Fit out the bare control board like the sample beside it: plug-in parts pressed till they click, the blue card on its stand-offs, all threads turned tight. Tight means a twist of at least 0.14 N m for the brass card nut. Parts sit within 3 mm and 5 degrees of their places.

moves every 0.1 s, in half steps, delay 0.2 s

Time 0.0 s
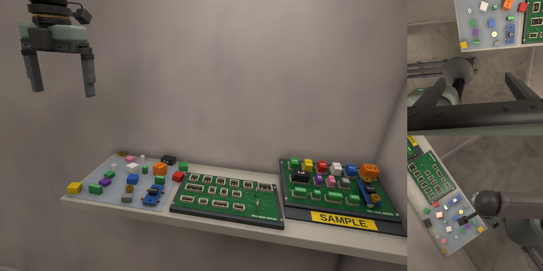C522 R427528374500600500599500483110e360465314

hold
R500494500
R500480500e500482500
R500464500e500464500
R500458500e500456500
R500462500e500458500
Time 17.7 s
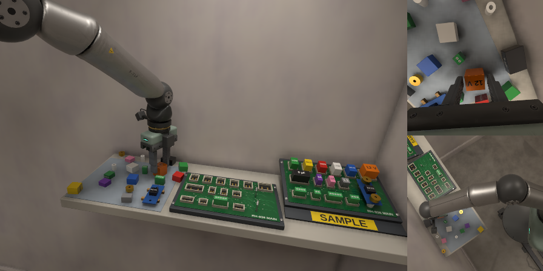C522 R470594413500600500555500584043e424491349

R500500500500500500490
R500500500500500500490
R500500500500500500490
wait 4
R496478496
R487458487500496500500
R464458463500484500500
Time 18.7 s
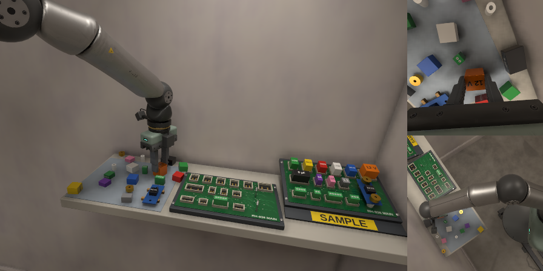C522 R470594413500600500555500584033e424491349

R437472438499474501500
R422484422500468500500
R418496418500466500500
R418502418499468501500
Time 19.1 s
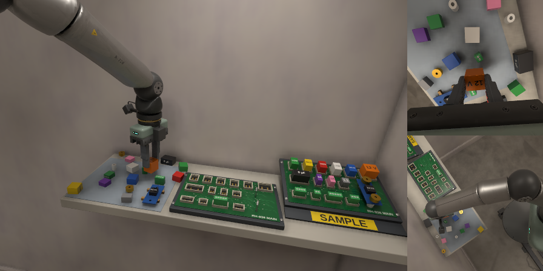C522 R462586405500600500545500589033e418480342

R425506425499470501500
R449518450499478501500
R476528478499490501500
R494522494
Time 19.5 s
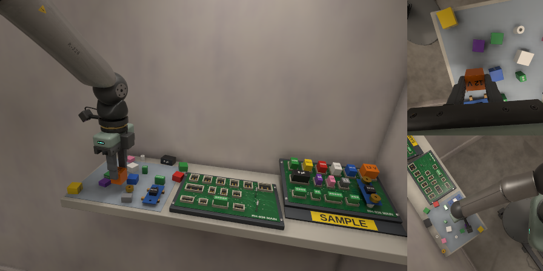C522 R445586388500600501522499598033e408468329

hold
hold
hold
hold
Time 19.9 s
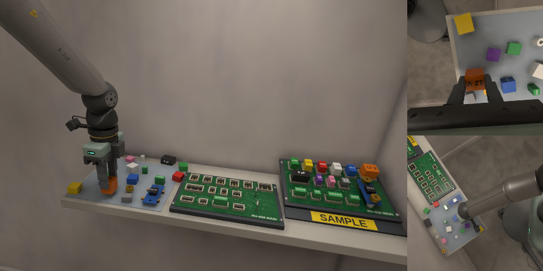C522 R441590385500600500517500599033e409468329

R500514500
R500526500
R500518500
R500504500
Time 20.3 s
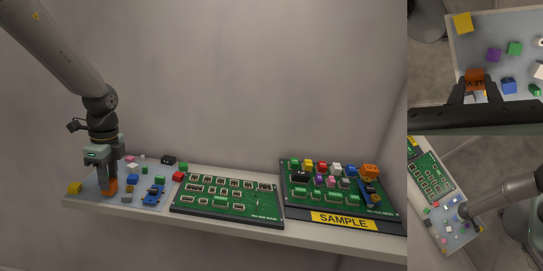C522 R441592385500600500517500598033e409469330

hold
hold
R500502500500500500510
hold
hold
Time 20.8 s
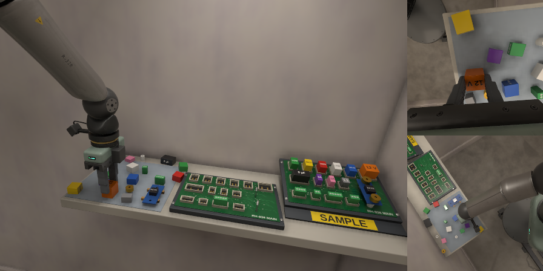C522 R442594385500600500517500598033e410470330

hold
R500488500
R500466500499502499500
R500456500493518498500
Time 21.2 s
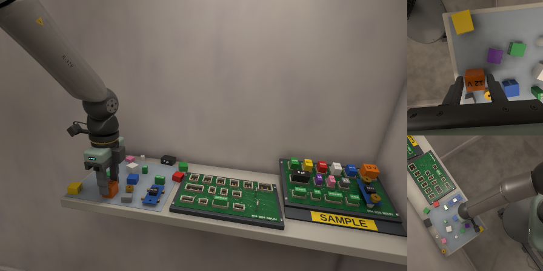C522 R441594385500600500518500598043e410470331

R500460500482542501500
R500474497472562500500
R500488497466572497500
R500496497463576491496
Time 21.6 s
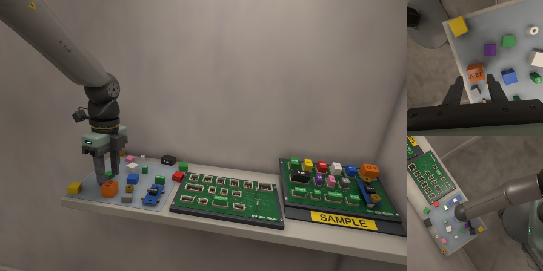C522 R442585385499600491539509592043e406468331

R500498497463576485500
R499498496464572480500
R500498497459572475500
R499498499458570471500
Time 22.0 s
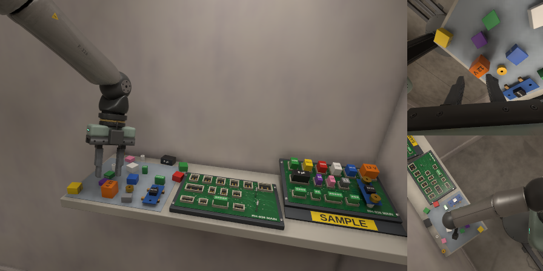C522 R442584384494594466583524550039e406473342

R499498499460566467500
R499504496467554468500
R500516497478536477500
R500516500487518487500
